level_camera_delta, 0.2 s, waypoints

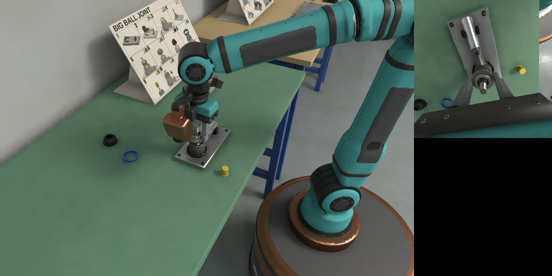R -26 604 719, 0 100 0, 87 0 -50, 46. Camera 1506, 0 65 76, 100 -1 0

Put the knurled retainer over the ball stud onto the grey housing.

R500509500500500500490
